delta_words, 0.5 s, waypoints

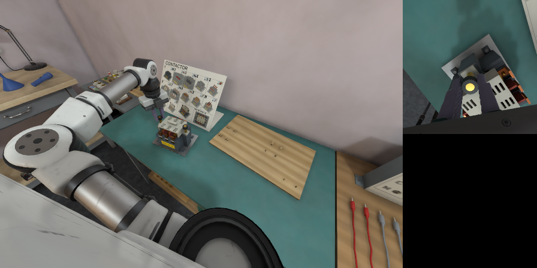R -202 418 501, 0 100 0, 74 0 67, 24. Base. Head 20 47. Camera 553, 0 73 68, 100 0 0

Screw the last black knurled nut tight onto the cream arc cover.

R right 1 up 1 near 2 cw 68 close 13 B500500500
